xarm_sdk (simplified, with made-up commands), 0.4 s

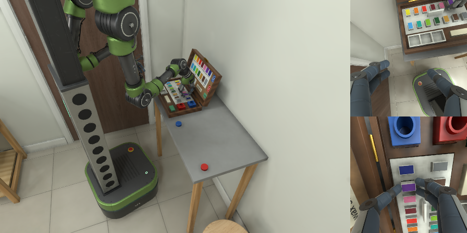R 516 -101 839, -5 1 -100, -97 25 5, 26, tips 0 -22 145, 12 21 146, -12 21 146. L 333 154 912, 48 -14 -87, -47 -88 -12, 78, tips 0 48 145, 12 -47 147, -12 -47 146. Base. Camera -208 -986 1700, 43 59 -68, 82 -57 2
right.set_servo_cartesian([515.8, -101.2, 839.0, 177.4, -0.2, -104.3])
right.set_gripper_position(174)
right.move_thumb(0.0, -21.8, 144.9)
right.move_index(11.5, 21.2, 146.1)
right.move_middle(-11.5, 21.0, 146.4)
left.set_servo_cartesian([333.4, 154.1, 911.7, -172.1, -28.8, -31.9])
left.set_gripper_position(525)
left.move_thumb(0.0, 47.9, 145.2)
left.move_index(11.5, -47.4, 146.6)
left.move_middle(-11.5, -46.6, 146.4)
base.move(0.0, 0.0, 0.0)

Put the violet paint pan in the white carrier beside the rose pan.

right.set_servo_cartesian([515.8, -101.2, 839.1, 177.4, -0.1, -104.3])
right.set_gripper_position(203)
right.move_thumb(0.0, -23.3, 144.9)
right.move_index(11.5, 24.0, 146.4)
right.move_middle(-11.5, 23.6, 146.7)
left.set_servo_cartesian([333.5, 154.3, 911.7, -172.1, -28.8, -31.9])
left.set_gripper_position(530)
left.move_thumb(0.0, 48.2, 145.2)
left.move_index(11.5, -47.2, 146.6)
left.move_middle(-11.5, -47.0, 146.4)
base.move(0.0, 0.1, 0.0)
